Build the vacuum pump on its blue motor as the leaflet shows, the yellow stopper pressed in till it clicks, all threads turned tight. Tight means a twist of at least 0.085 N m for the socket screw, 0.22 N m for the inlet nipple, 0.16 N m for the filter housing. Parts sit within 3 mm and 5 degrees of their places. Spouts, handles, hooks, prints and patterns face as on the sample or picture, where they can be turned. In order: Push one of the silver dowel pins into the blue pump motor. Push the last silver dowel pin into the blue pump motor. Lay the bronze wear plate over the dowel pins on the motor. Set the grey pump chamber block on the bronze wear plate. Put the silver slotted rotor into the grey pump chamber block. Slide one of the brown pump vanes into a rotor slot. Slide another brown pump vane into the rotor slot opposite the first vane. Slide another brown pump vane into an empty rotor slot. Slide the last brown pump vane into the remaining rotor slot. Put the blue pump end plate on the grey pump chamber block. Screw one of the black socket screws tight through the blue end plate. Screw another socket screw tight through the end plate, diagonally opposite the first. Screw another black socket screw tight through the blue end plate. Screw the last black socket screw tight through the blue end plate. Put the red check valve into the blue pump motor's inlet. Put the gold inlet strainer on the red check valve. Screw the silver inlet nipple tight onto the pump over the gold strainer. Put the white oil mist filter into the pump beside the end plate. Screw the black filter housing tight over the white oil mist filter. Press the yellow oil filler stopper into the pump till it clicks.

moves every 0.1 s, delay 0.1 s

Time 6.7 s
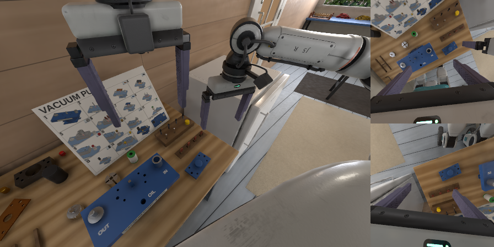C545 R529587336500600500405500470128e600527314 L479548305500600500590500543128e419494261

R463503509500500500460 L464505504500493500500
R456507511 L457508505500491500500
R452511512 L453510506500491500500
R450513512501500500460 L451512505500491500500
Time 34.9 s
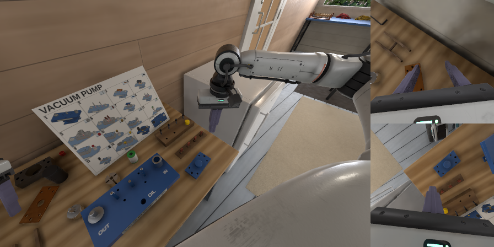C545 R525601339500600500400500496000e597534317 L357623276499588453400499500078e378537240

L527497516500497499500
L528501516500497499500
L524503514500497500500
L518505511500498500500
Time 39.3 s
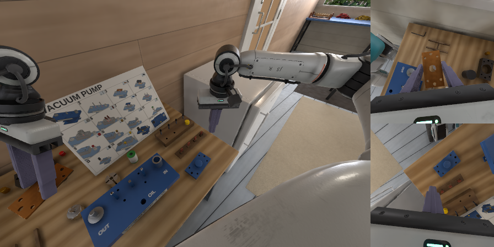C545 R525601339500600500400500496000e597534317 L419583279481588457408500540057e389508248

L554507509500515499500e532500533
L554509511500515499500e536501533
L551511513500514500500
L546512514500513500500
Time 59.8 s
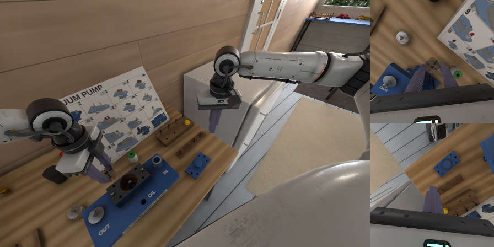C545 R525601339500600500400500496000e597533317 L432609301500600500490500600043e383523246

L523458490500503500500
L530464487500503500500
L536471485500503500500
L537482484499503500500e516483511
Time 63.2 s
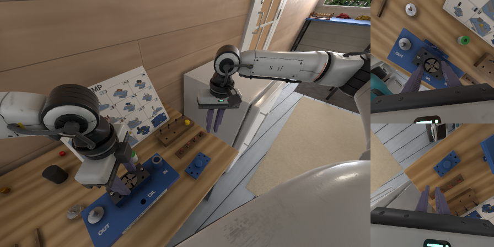C545 R525601339500600500400500496018e597533317 L457600290500600500500500600054e392516255

hold
R495500499500504500500 L499494500
R485499497500512500500 L497483500
R473501495500521500500 L490472503
R463507494500528500500 L481464505
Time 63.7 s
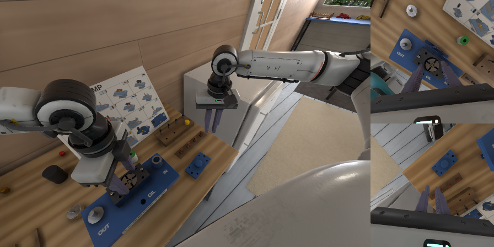C545 R520601338500600500400500509018e591533320 L456595290500600500500500600054e391513252

R458515493500532500500 L471462507
R457520492500534500500 L463465509e487488477
R461524493500531500500 L458469511
R469527495500524501500 L454473512
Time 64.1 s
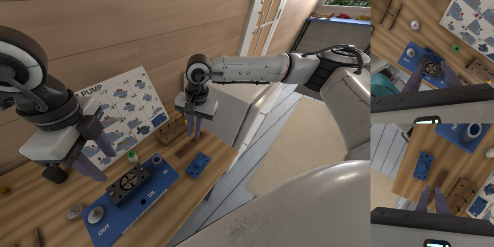C545 R505607336500600500412500548018e579534325 L445581293500600500500500600054e387510245

R480526496500516501500 L452477512
R490521498500508501500 L452478512
R496513500501503501500 L451480512
R499506500 L450482513
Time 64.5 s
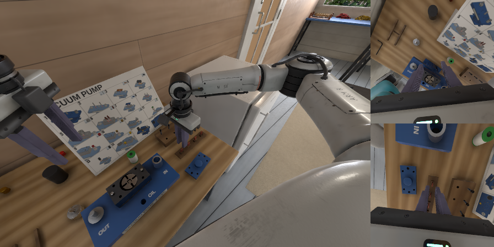C545 R495618334500600500428500569018e569540328 L422569299501600500500500600054e380510235

R500501500500500500500 L449484513
L448486513e499498496
L451488512e501497500
L456489511
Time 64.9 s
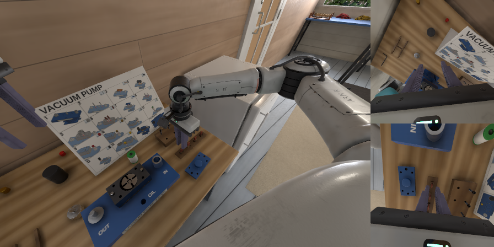C545 R495619334500600500428500570018e569540328 L400562305501600500500500600054e380510234

L464492509
L474495508
L484497505
hold
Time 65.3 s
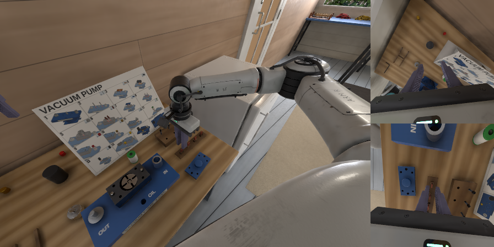C545 R495619334500600500428500570018e569540328 L387559308501600500500500600054e380510235

hold
L500500500
hold
R501504499
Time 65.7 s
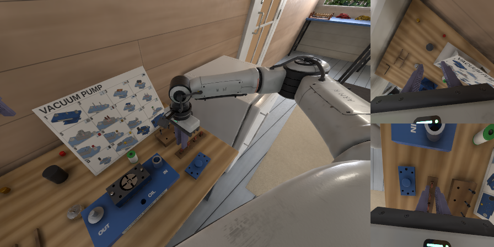C545 R495619334500600500428500570018e569540328 L385559308500600500500500600054e381510236

R502512497e500501500
R503517497
R502515498
R501510499
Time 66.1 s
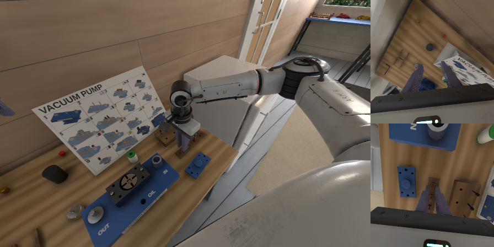C545 R496623333500600500428500570018e569541328 L385558308500600500500500600054e381509236

R500505499
R500501500
hold
hold
R498500502
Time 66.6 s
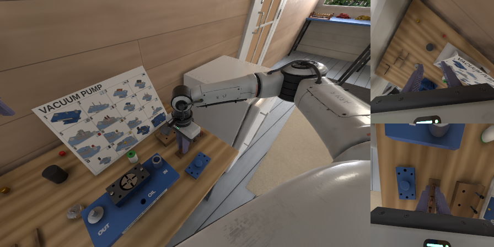C545 R496625333500600500428500570018e569542328 L385558308500600500500500600054e381509236

R497500503
hold
hold
hold
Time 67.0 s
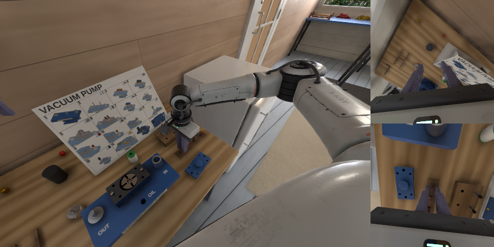C545 R495625334500600500428500570018e569542328 L385558308500600500500500600054e381509236

R500500500500500500482
hold
hold
hold
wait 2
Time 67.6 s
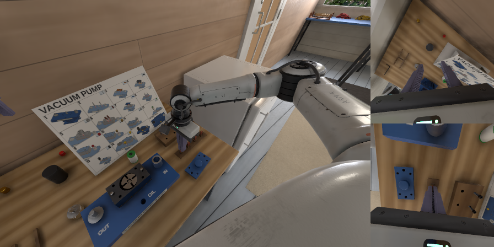C545 R495625334500600500428500570003e569542328 L385558308500600500500500600054e381509236

R500495500
R500486500
R498478500500502500500
R495473498500504500500
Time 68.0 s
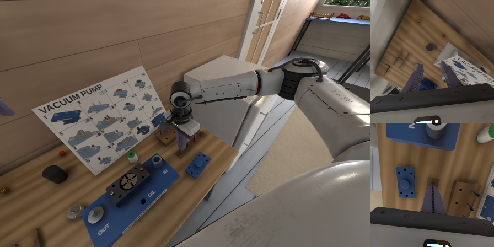C545 R495620334500600500429500570003e569540328 L385558308500600500500500600054e381509236

R487469494500510500500
R478466490500517500500
R472466485500523500500
R468469480500528500500
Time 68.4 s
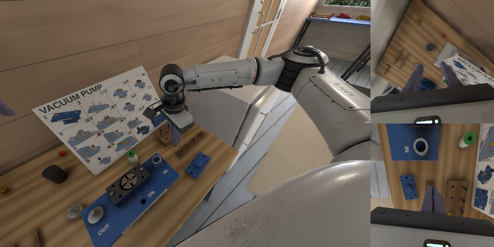C545 R488608331500600500443499582003e565535329 L385558308500600500500500600054e381509236

R466473476499532500500
R465476473499534500500
R466480469500536500500e464484496
R467483466500537500500
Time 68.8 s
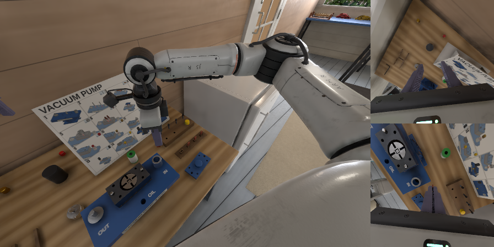C545 R471595318500600500495500600003e546528328 L385558308500600500500500600054e381509236

R469486464500538500500
R472490461500538500500
R476493461500536501500
R480497463500532501500
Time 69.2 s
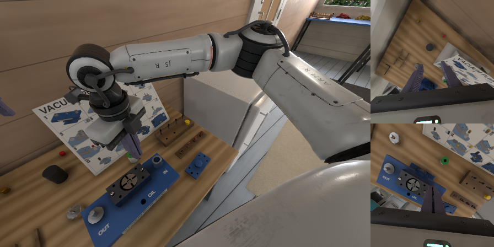C545 R459591302500600500548500588003e531523324 L385559308500600500500500600054e381510236

R486501471500524501500
R492506481499516500500
R496507489499509500500
hold
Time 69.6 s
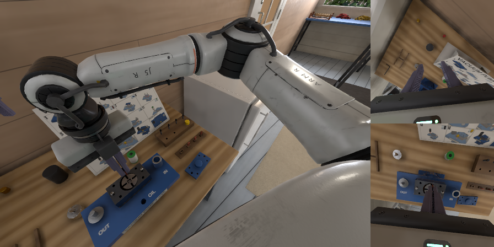C545 R455592292500600500570500572003e524523321 L385559308500600500500500600054e381510236

hold
hold
R501501501
R501503500
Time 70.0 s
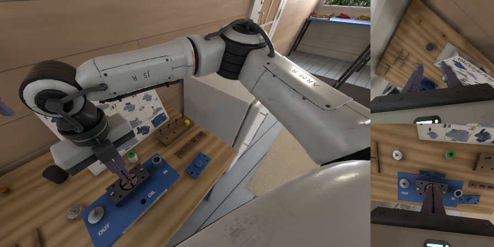C545 R455592292500600500570500572003e524523321 L385558308500600500500500600054e381510236

R500504500500499500500
R500505500
R500505500
R500505500
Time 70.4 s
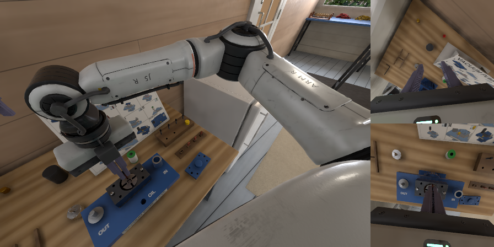C545 R455594292500600500569500572003e524523322 L385558308500600500500500600054e381510236

R500505500
R500505500
R500505500
R500505500
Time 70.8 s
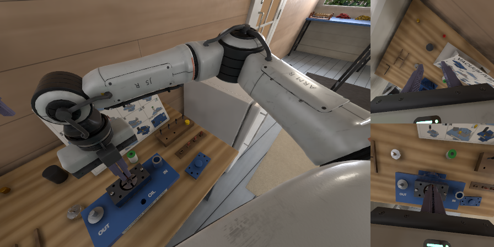C545 R455596292500600500569500572003e524525322 L385558308500600500500500600054e381510236

R500504500
R500504500
R500505500
R500505500
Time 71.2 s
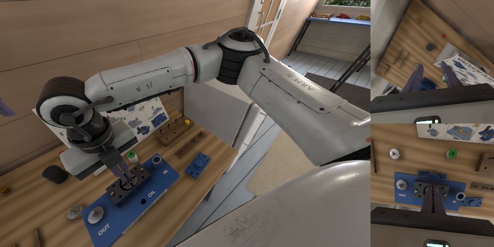C545 R455599292500600500569500572003e524526322 L385558308500600500500500600054e381510236

R500504500
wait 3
R500500500500500500515
hold
hold
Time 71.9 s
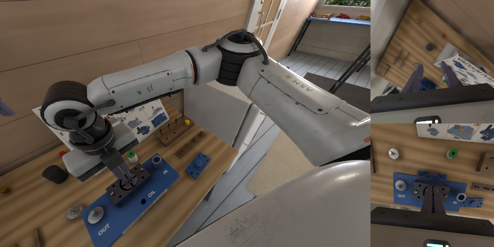C545 R455600292500600500569500572003e524526322 L385558308500600500500500600054e381510236

hold
hold
hold
R502495502500502500500
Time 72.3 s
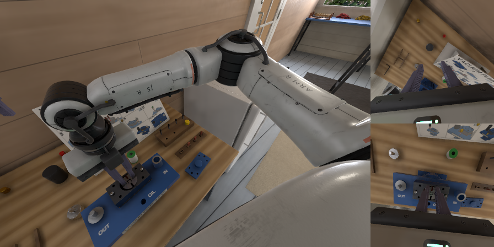C545 R455600292500600500569500572018e524526322 L385558308500600500500500600054e381510236

R506486506500506500500
R515483516500514500500
R525487527500525500500
R533495535500532500500
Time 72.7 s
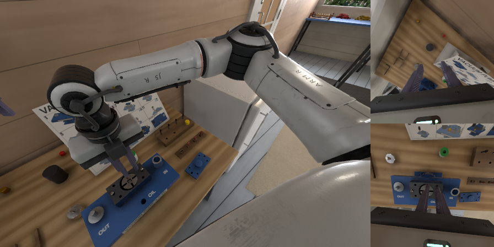C545 R461594299500600500583500555018e532523325 L385559308500600500500500600054e381510236

R537501539500535500500
R538507540500537500500
R537511540500537499500e544502505
R537514539500536499500e540503502
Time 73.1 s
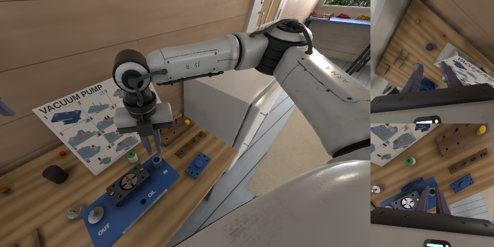C545 R477597316499600500600501504018e552524328 L385558308500600500500500600054e381510236

R536516539500535499500e538505500
R536520538500535500500
R534524537500534500500
R531527533500530499500
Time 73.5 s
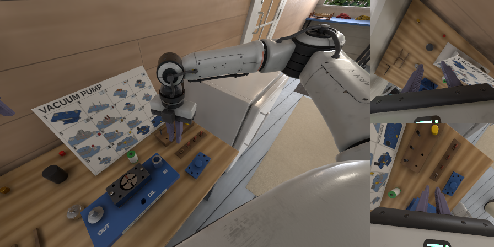C545 R493605332499600500588501453018e568527327 L385558308500600500500500600054e381509236

R525530527500524499500
R517529519501517500500
R509524510501509500500
R504515504501504500500
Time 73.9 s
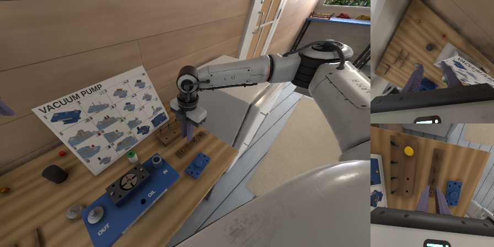C545 R501617341500600500572500431018e573533327 L385558308500600500500500600054e381509236

R501506501
hold
hold
hold
R500508499
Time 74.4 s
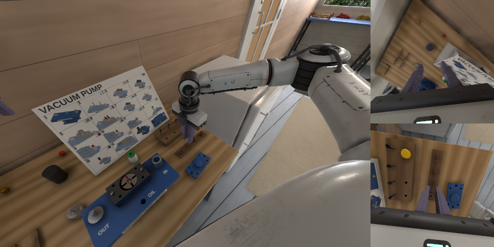C545 R501618341499600500571501430018e574534327 L385558308500600500500500600054e381509236

R501516499
R501517499
R500513500
R500508500
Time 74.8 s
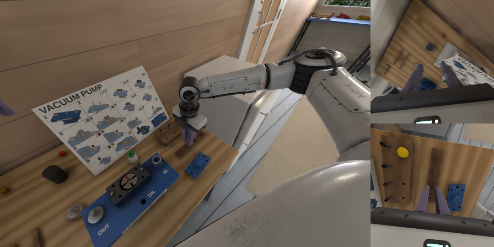C545 R502624341500600500572500430018e573537327 L385558308500600500500500600054e381509236

hold
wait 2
R500500500500500500482
hold
hold
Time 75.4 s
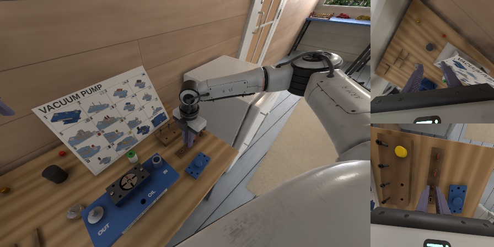C545 R502625341499600500572501430018e573537327 L385558308500600500500500600054e381509236

hold
hold
hold
R500494500
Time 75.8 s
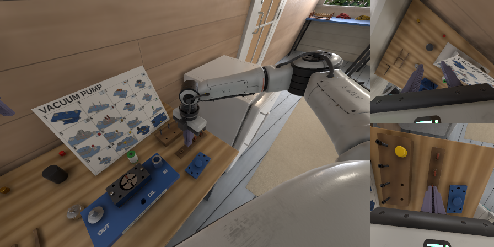C545 R502625341499600500572501430003e573537327 L385558308500600500500500600054e381509236

R500485499
R499476496500497500500
R498469491499494499500e502482499
R494466482499488499500
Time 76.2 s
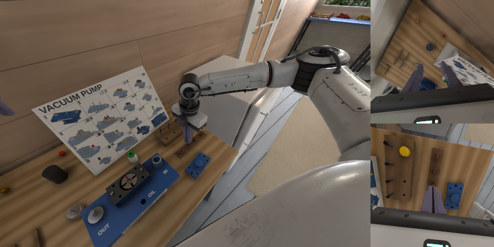C545 R501616339500600500574500433003e574532327 L385558308500600500500500600054e381509236

R490465471500481500500
R485466463500475500500
R481470459499471500500
R478476457499468499500
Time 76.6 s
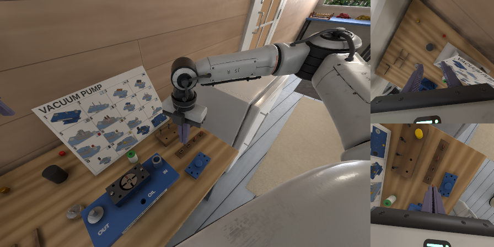C545 R495601324500600500593500463003e570526327 L385558308500600500500500600054e381509236

R475479456500467500500
R471482457500466500500
R468484459499465500500
R466487459499465500500
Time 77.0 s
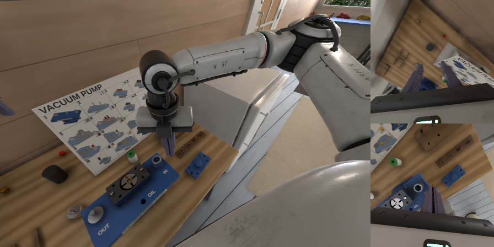C545 R485594308500600501600500508003e559522328 L385558308500600500500500600054e381509236

R464490461499465500500e452493494
R463494465499467501500
R463497470500470501500
R470502477500476501500
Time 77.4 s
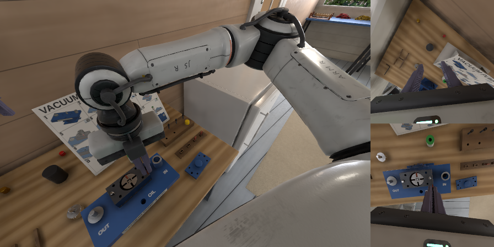C545 R467590290501600500580499560003e533519324 L385558308500600500500500600054e381509236

R479506485500484501500
R488506493499492501500
R496504498
hold
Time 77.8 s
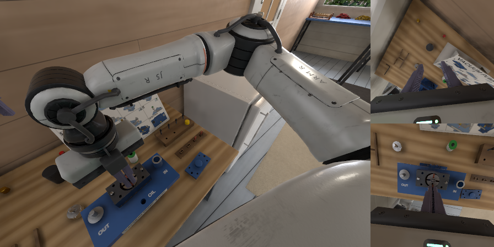C545 R461592286500600499569500572003e527521322 L385558308500600500500500600054e381509236

R500500500
hold
R500501500
R500503501
R501504501
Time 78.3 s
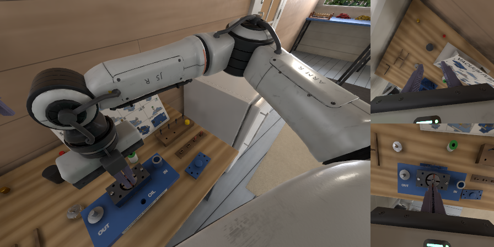C545 R461593286500600499570500572003e527522322 L385558308500600500500500600054e381509236

R500505500
R500505500
R500505500501500500500
R500505500
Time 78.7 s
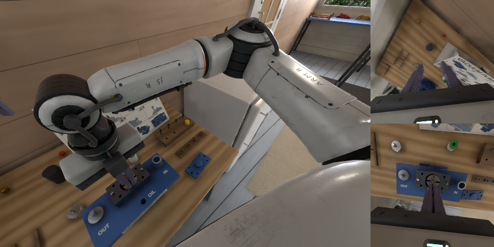C545 R461595286500600500570500572003e526523323 L385558308500600500500500600054e381509236

R500505500
R500504500
R500504500
R500505500
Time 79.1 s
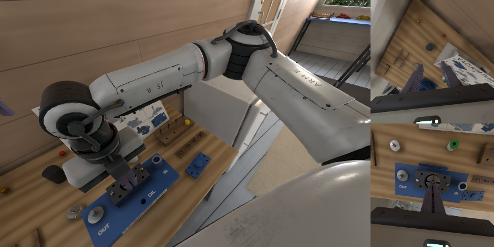C545 R461597286500600500570500572003e526523323 L385558308500600500500500600054e381509236

R500505500
R500505500
R500505500
hold
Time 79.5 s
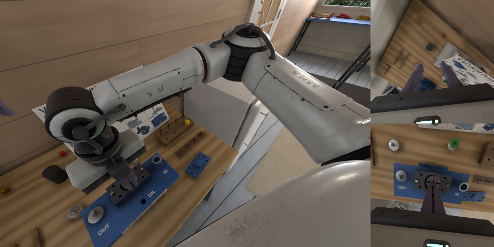C545 R461599286500600500570500572003e526525323 L385558308500600500500500600054e381509236

R500501500
hold
hold
R500500500500500500515
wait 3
